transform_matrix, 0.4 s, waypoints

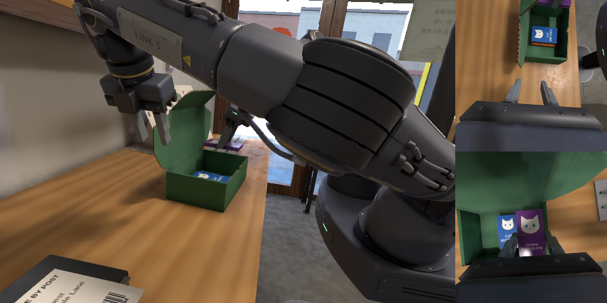R 479 -75 944, 36 -4 -93, -11 -99 0, 55. L 569 209 1010, -5 -44 -90, -99 11 0, 40. Base. Camera 355 634 1125, 15 -95 -28, -98 -18 9
right matrix: 0.928 -0.112 0.356 0.479 -0.103 -0.994 -0.043 -0.075 0.359 0.003 -0.933 0.944; gripper: 0.055
left matrix: -0.101 -0.994 -0.047 0.569 -0.892 0.112 -0.437 0.209 0.440 -0.002 -0.898 1.010; gripper: 0.040
base: 0.000 0.000 0.000

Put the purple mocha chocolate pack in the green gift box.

right matrix: 0.927 -0.109 0.360 0.492 -0.102 -0.994 -0.039 0.001 0.362 -0.001 -0.932 0.929; gripper: 0.049
left matrix: -0.101 -0.994 -0.048 0.569 -0.892 0.112 -0.438 0.209 0.440 -0.002 -0.898 1.010
